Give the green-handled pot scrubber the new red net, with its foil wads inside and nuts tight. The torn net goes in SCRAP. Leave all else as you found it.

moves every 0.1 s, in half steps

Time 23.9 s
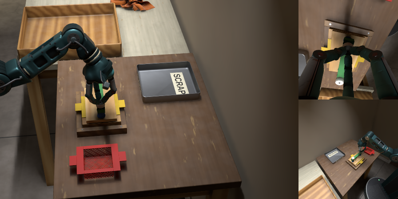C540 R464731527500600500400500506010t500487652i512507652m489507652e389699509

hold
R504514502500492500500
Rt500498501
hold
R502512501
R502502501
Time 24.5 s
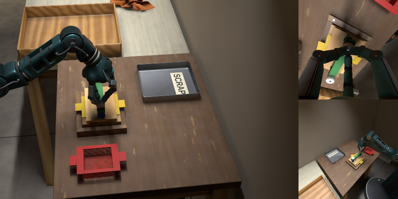C540 R464731527500600500400500491010t500487652i512507652m488507652e389699508

R502492501500506500500m499501501
R502490501500548500500t500497501i501500501
R501492503500594500500t500499500m500500501
R499496502500618500500t500501500
R499498502500624500500m501500500
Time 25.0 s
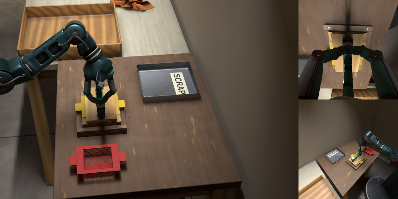C540 R464730527499600500410499544013t500485653i513507653m487507653e392698512

R502500501498626499500
R504502502498618499500
R504510502498576499500
R501518498500522500500
R498516499500456500500
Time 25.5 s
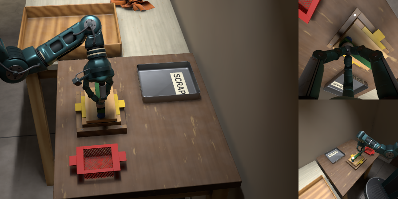C540 R464731528500600500466500594012t500486652i513507653m488507653e400692518

R498514499500406500500i499500500
R498514499499378502500
R500512500501370503500m501500499
R500512500502370501500
R500510500503378499500
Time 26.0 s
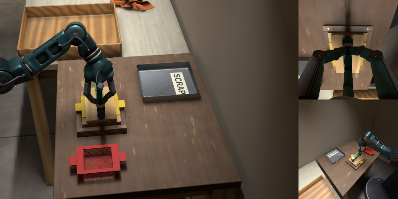C540 R464731527499600500407499536011t500487652i512507652m487507653e390698510

R501500503501422498500
R501492503501474498500t500499501
R501490503500540500500
R500494500500592500500
R500498500500620500500
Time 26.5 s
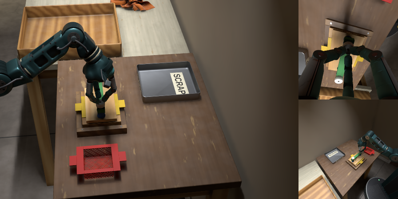C540 R464730527499600500403499523011t500486653i512507653m488507652e390698510

R502498501501626498500
R504498502498626499500
R504502502498616499500
R502510501498576499500
R500518500500524500500
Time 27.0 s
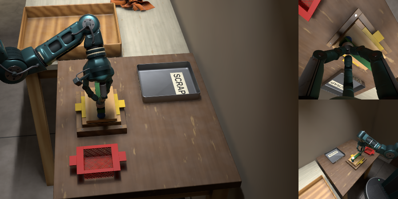C540 R464730528500600500462500593011t500486653i512507653m488507652e400692517

R498516499499456502500
R497514501501404503500
R499512502502376501500t500499500
R499512502502370501500
R498512504500370500500m500500501
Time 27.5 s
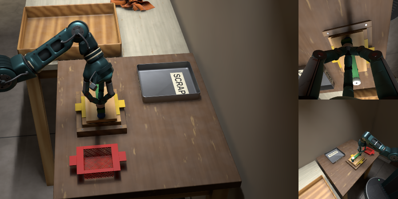C540 R464731527499600500411500546010t500487652i511506652m488507652e392697512

R499510502500380500500i501501501
R501500503503422499500
R501492503503474499500t500498501
R501490503501540498500t500499501m498501501
R500492500500592500500m499500500
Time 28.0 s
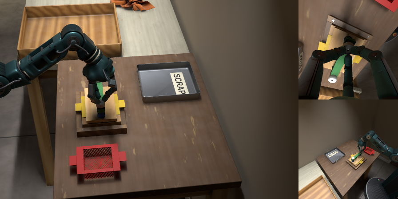C540 R464730527499600500400499504011t500485653i512507653m488507653e389699509

R500498500500620500500t500501500
R501498503500626500500
R501500503498626499500
R504500502498616499500
R503510499498576499500
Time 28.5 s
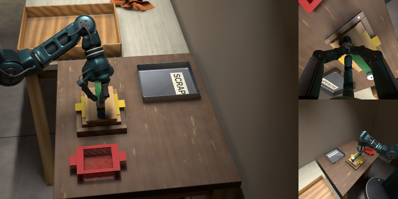C540 R464730528500600500455499589011t500486653i512507653m488507653e399693517

R501518498500524500500
R498516499500456500500
R498512499500404500500
R500512500499376502500
R500512500499370502500
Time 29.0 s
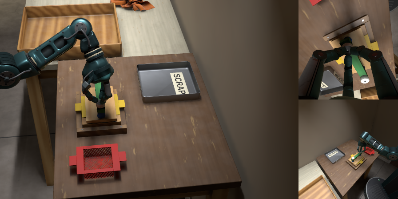C540 R464731527500600500424500565011t500487652i512507652m488507652e394696514

R500512500500370500500
R500510500503380499500t500499500
R502500501501422498500
R501492503501474498500
R503490503500540500500
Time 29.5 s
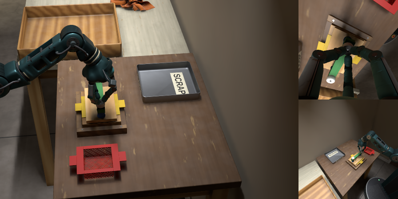C540 R464731527500600500400500493011t500486652i512507653m488507653e389699508

R501494503500592500500
R500496500500620500500
R500498500501626498500
R502500501498626499500
R504502502498618499500
